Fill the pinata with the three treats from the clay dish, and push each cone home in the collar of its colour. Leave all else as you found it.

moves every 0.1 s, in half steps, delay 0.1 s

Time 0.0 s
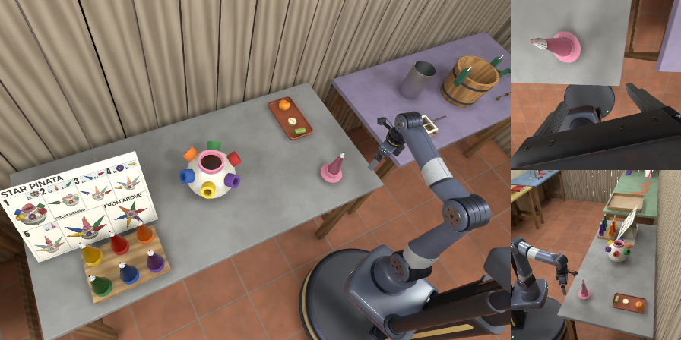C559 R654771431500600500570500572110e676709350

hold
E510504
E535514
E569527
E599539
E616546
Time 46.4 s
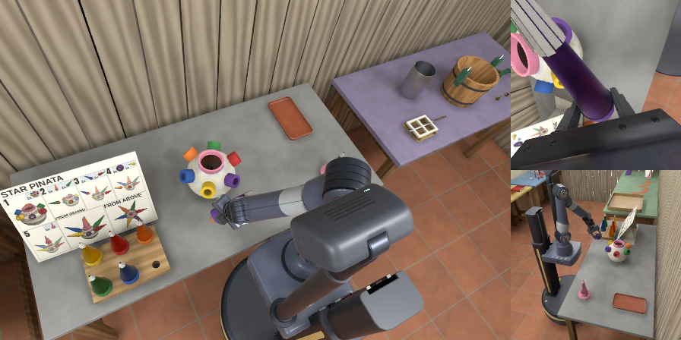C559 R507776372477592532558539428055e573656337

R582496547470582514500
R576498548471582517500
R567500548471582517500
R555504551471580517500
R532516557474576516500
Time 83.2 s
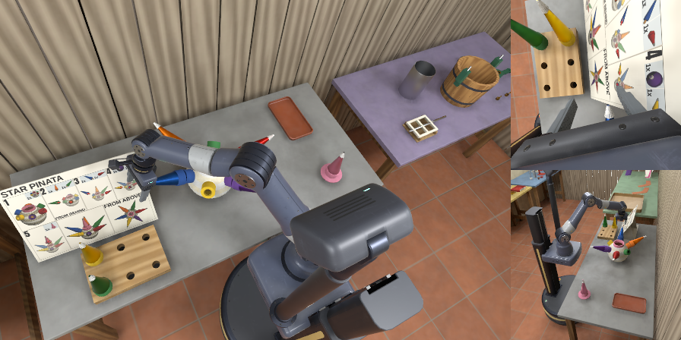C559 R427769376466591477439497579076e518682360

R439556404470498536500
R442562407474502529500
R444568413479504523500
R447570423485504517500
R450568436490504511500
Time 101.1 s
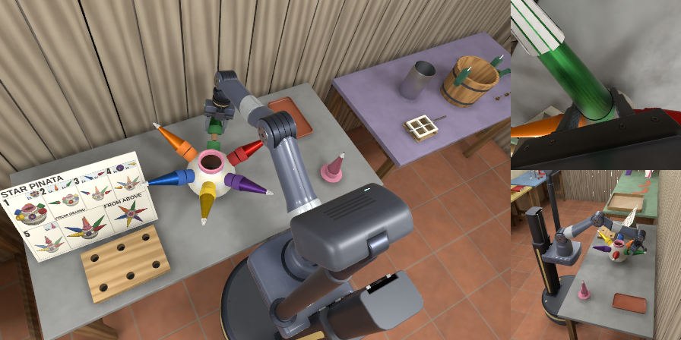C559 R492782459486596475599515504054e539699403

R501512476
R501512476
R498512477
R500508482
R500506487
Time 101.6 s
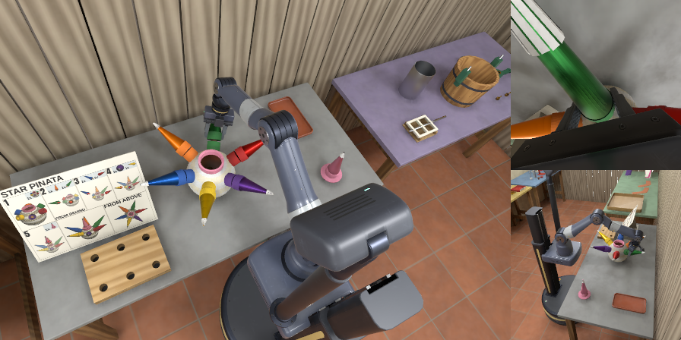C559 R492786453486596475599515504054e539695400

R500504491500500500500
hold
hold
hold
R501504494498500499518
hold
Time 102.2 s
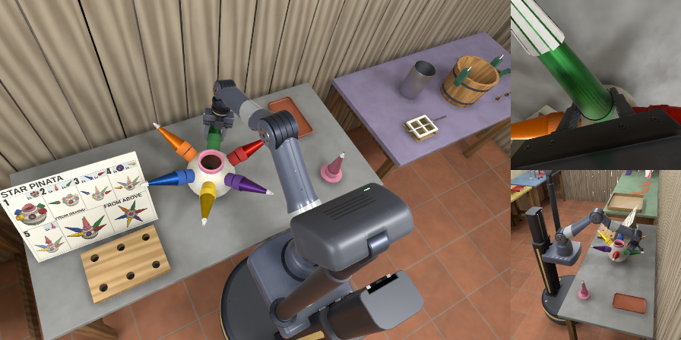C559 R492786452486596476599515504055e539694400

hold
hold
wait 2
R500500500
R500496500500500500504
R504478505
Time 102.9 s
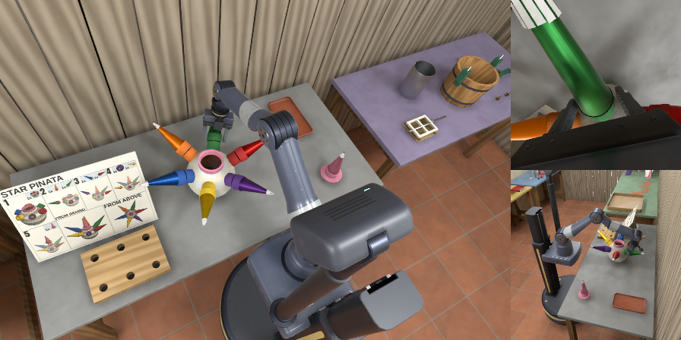C559 R491786452487596475599515504072e538695400

R508458511
R510450512
R511446513500502500500
R530436516500512491500
R556430518501524480500
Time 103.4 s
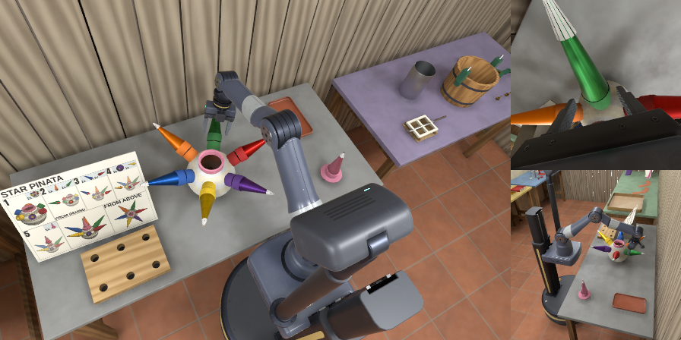C559 R494774455487596476599514502076e542691398

R588444513504542466500
R612466506508556454500
R621484497509562451500
R624496494512564450500
R626506491515564449500
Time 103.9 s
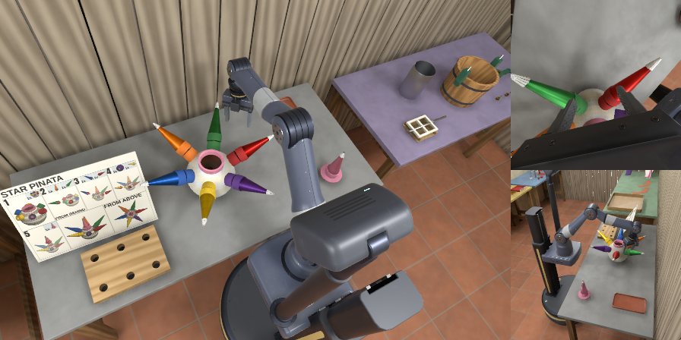C559 R521763457513597481588480457076e549682394

R627514489518562451500
R627524489522562453500
R625532488524562454500
R626540486528560454500
R624546485532556456500
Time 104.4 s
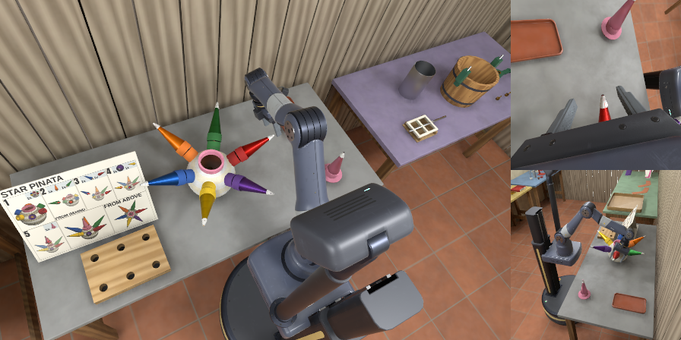C559 R555768454544588482534465413076e556679393

R623550484533552458500
R617552482534546461500
R616558476532538465500
R611562472526528471500
R601564471519518476500
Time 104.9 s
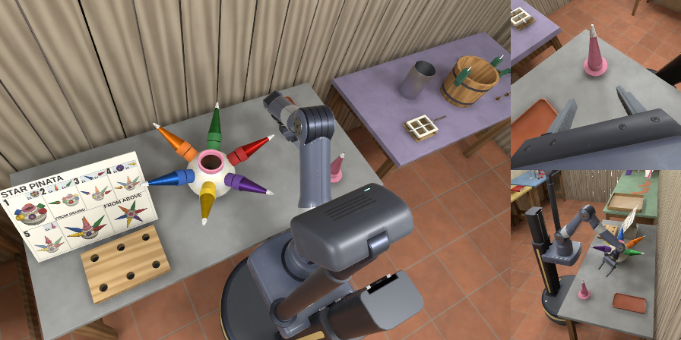C559 R588782448566573482483490402076e564682399

R592564471512510481500
R569554479
R548542486502500496500
R522524491
hold
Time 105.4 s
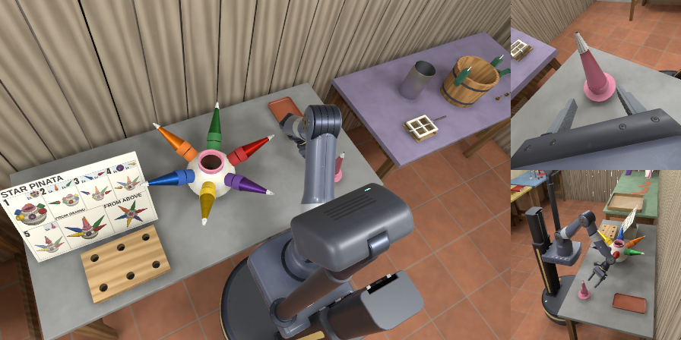C559 R607796442572567482476500403076e569687404

hold
R500500500
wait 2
R513512496
R528524490
R536532487501500503500
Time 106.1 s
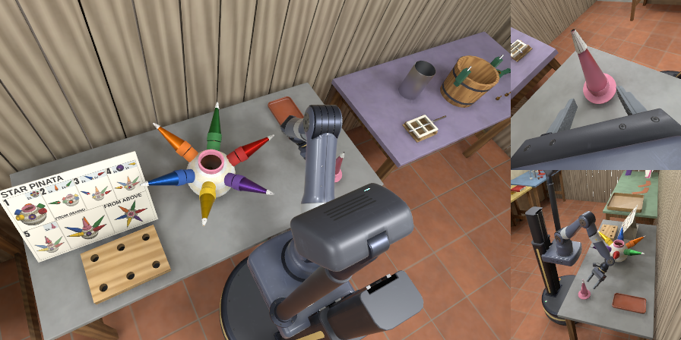C559 R609798442572567482476500403076e571688405

R539534486
R540536487
R539536491
R533532492
R528526494
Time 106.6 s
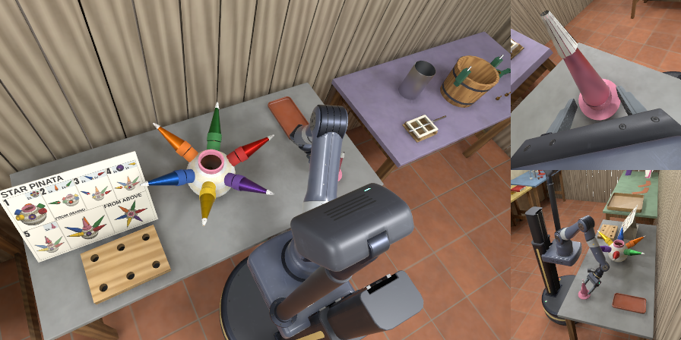C559 R620807438572568482476500403076e578693409

R519518494
R513512496
R507506499
hold
hold
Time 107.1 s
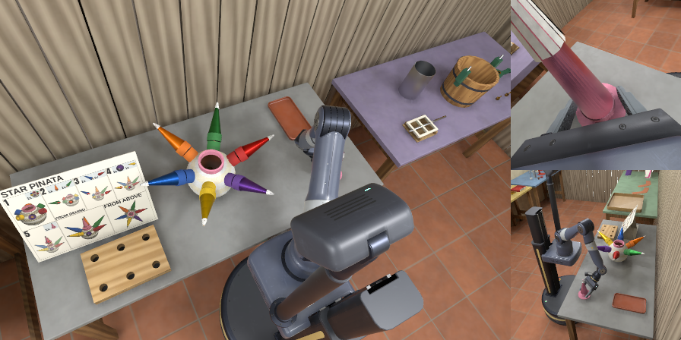C559 R624811438572568482476500403076e580695411

R498502499500500500464
hold
hold
R501500498
hold
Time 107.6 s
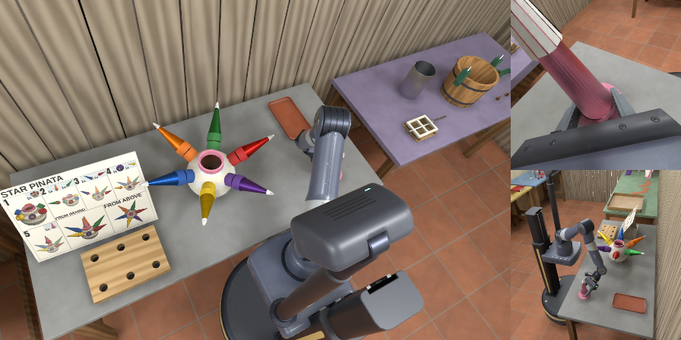C559 R624811437572568482476500403055e580695411

hold
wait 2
R500478500
R498450499
R484426496498496499500
R467414494496490500500
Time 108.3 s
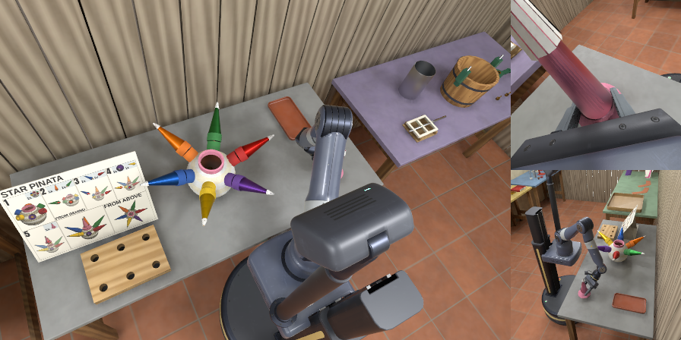C559 R623803437572568483477500403055e578688405

R443412489494482499500
R419416483492474498500
R404426482490470497500
R395436482491468500500
R389444484493468501500
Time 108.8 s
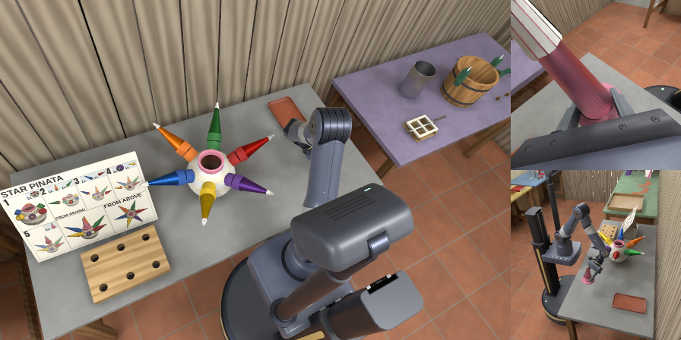C559 R603781434575566495499494400055e566672386

R387448484496468500500
R384454485498468499500
R383456487497468501500
R382458489499468502500
R380460488501470503500
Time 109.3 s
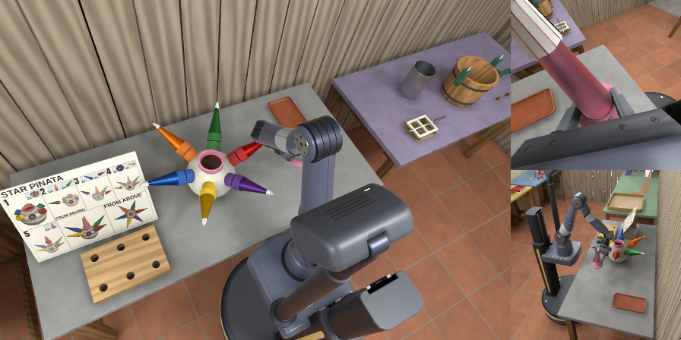C559 R571766430573566517530491405055e556665369

R379462490501470503500
R378462489501470503500
R376466488503470504500
R374468487503468504500
R376470488504468505500
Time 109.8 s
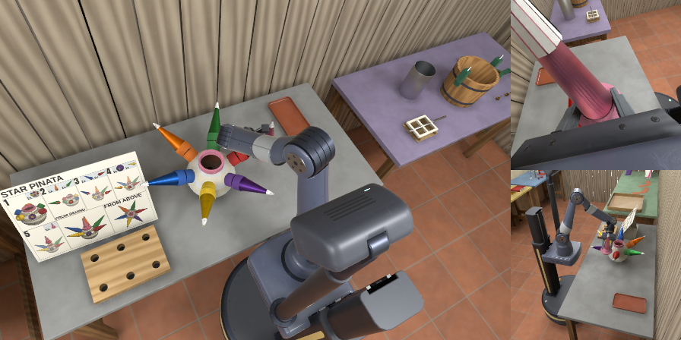C559 R537756427564567538557493418055e548664360

R373472489504470505500
R372480486504470505500
R373492484504470505500
R384518485504472505500
R404546489504478505500
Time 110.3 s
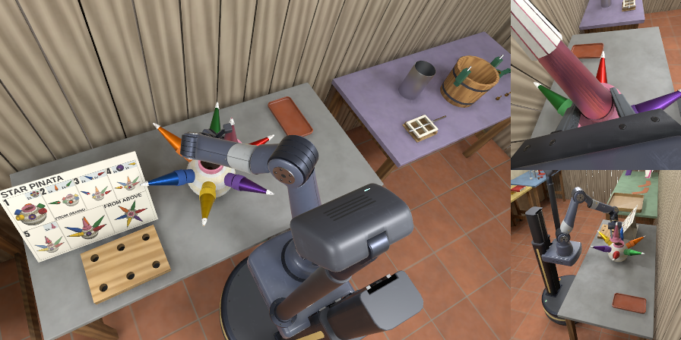C559 R502751423547567557578498437055e537667356

R443558493503486504500
R479556498
R497536501
R500514500500500500500
hold
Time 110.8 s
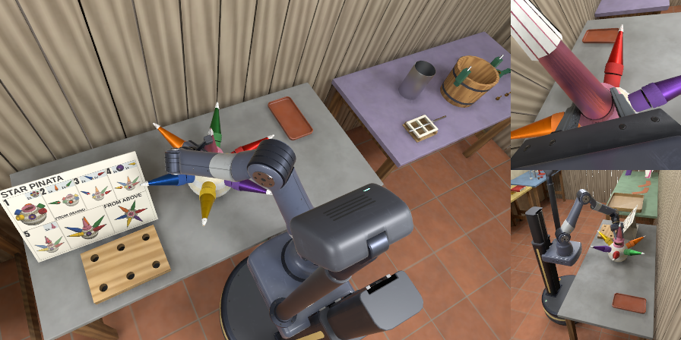C559 R492762422541567562583501444055e529672357

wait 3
R502500501
hold
R501500503
hold
R502502501
hold
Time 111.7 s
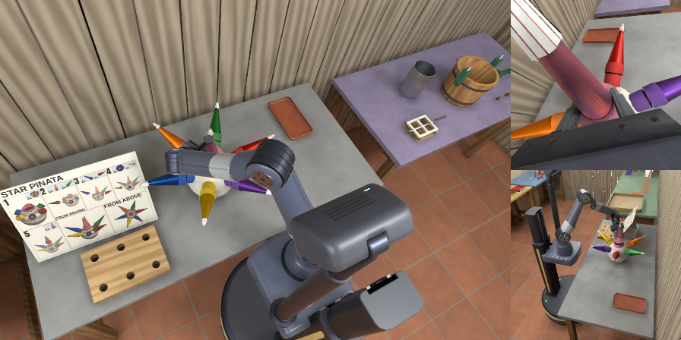C559 R492762422541567562583501444055e529672357

R503502499
R506508501
R507516504
R504522505
R502524501
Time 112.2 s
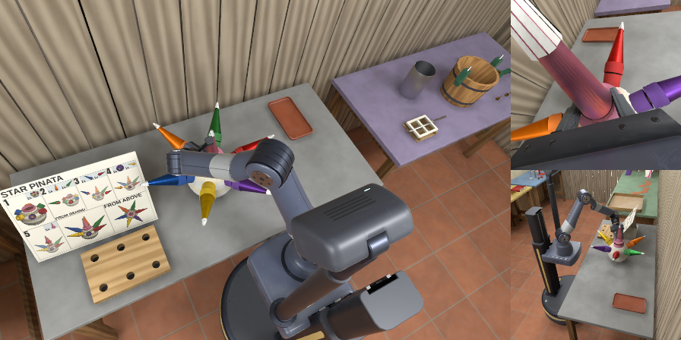C559 R493765423541567562583500444055e528673358

R501522498
R501520498
R502516501
R502510501
hold
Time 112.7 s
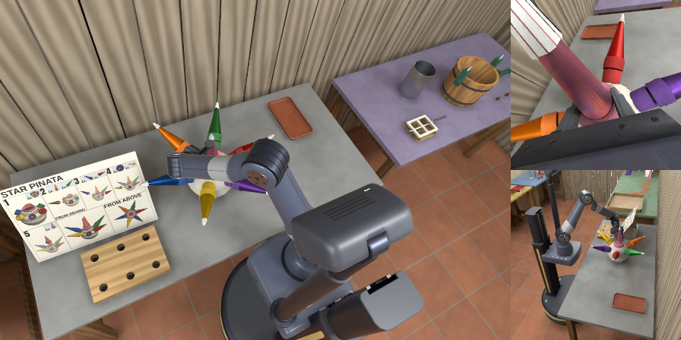C559 R493769422541567562583500444055e526675359

hold
hold
R502508501500500500518
hold
hold
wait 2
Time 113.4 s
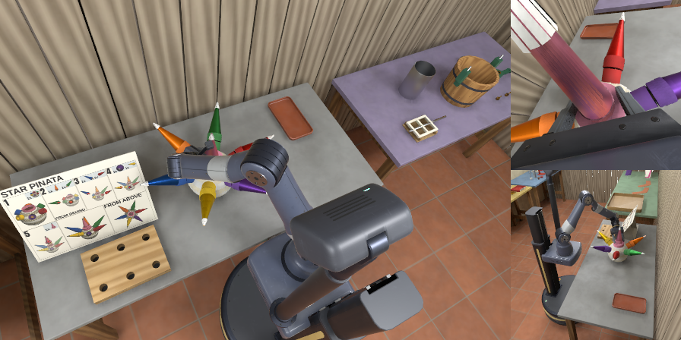C559 R493770423542567562583500444073e526675359

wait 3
R496492491500500500517
R489482481
R483470471
R476460463
R472450454
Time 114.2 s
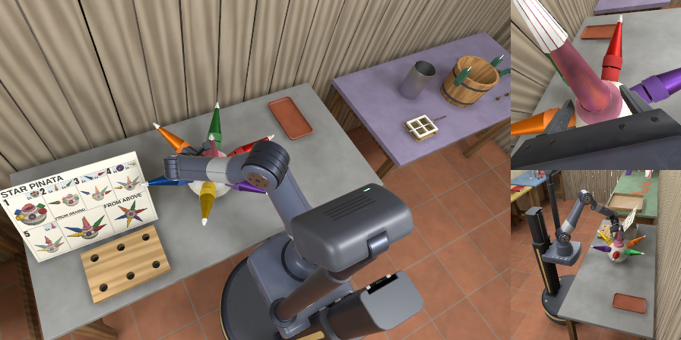C559 R490765418542567562583500444090e527673355

R468446448
R467446450
R470450453
R478462464
R487476477
